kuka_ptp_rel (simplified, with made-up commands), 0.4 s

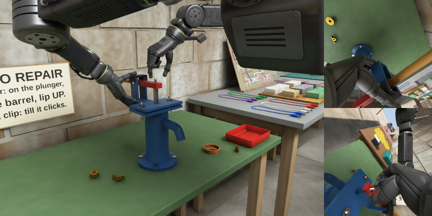R joints 83 29 -89 108 79 -49 -18, 465 51 307, 26 4 -97, -6 100 2, 26, tips 13 13 104, 13 65 105, 6 37 62, -8 34 55, -18 33 50. L joints 78 39 -101 73 140 -51 103, 571 78 247, 5 -100 -6, 11 -5 99, 81, tips 15 13 102, 18 -94 102, 4 -92 105, -10 -93 101, -24 -82 89. Torso joints 800. Base. Camera -193 462 414, 81 -52 -27, -55 -84 -2

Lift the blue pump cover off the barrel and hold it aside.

R: PTP_REL {A1 0.07, A2 0.09, A3 -0.02, A4 0.43, A5 -0.33, A6 -0.04, A7 0.45}
L: PTP_REL {A1 1.70, A2 2.62, A3 -0.74, A4 5.07, A5 -0.81, A6 3.74, A7 5.06}
L: GRIP(77.8)
L: SET_thumb({thumb_x 0.0, thumb_y 0.0, thumb_z -1.0})
